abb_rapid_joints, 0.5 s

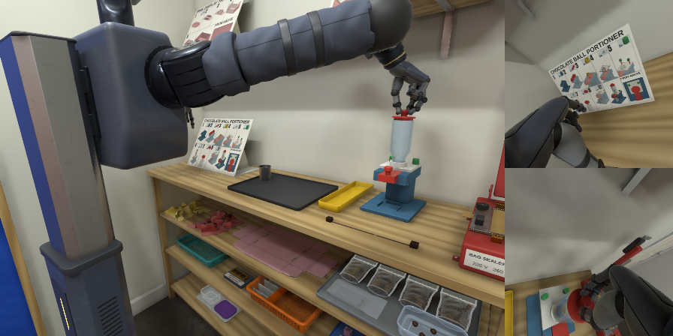R joints 115 63 -108 78 68 -84 70, 594 -520 307, -3 4 -100, 57 -82 -5, 13, tips 15 30 124, 24 58 126, 6 59 125, -10 42 56, -22 41 51. L joints 53 69 -39 130 54 -97 65, 469 319 249, 0 0 -100, -95 -31 -1, 72, tips 15 12 123, 15 -105 123, 6 -44 74, -10 -40 66, -21 -39 60. Torso joints 764. Base. Camera -290 -613 348, 77 58 -25, 59 -81 -4
T_ROB_R: MoveAbsJ [114.8,62.7,-107.9,78.5,68.1,-84.3,69.6], vmax, fine, tool0;
T_ROB_R: g_MoveTo 13.5;
T_ROB_R: Set_thumb [14.9,30.3,124.3];
T_ROB_R: Set_index [24.3,58.2,125.6];
T_ROB_R: Set_middle [5.7,59.3,125.2];
T_ROB_R: Set_ring [-9.9,42.1,56.1];
T_ROB_R: Set_little [-21.5,41.3,51.1];
T_ROB_L: MoveAbsJ [53.0,68.9,-39.2,130.2,54.3,-96.5,65.2], vmax, fine, tool0;
T_ROB_L: g_MoveTo 71.8;
T_ROB_L: Set_thumb [15.1,12.4,123.0];
T_ROB_L: Set_index [14.9,-105.1,123.5];
T_ROB_L: Set_middle [6.0,-43.7,74.0];
T_ROB_L: Set_ring [-9.5,-40.0,66.0];
T_ROB_L: Set_little [-20.9,-38.7,59.9];
Set_torso [763.6];
Set_base [0.0,0.0,0.0];

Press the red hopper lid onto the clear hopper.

T_ROB_R: MoveAbsJ [115.2,64.0,-110.9,82.5,65.5,-81.9,73.7], vmax, fine, tool0;
T_ROB_R: g_MoveTo 0.3;
T_ROB_R: Set_thumb [15.8,47.3,119.3];
T_ROB_R: Set_index [22.3,49.6,122.5];
T_ROB_R: Set_middle [5.4,53.0,122.4];
T_ROB_R: Set_ring [-10.0,42.3,55.9];
T_ROB_R: Set_little [-21.5,42.3,51.1];
T_ROB_L: MoveAbsJ [53.2,68.4,-39.4,130.0,54.0,-96.9,65.2], vmax, fine, tool0;
T_ROB_L: g_MoveTo 72.3;
T_ROB_L: Set_thumb [15.1,12.9,122.3];
T_ROB_L: Set_index [14.9,-105.2,123.4];
T_ROB_L: Set_middle [6.0,-43.7,73.3];
T_ROB_L: Set_ring [-9.6,-40.0,65.8];
T_ROB_L: Set_little [-20.7,-38.7,59.9];
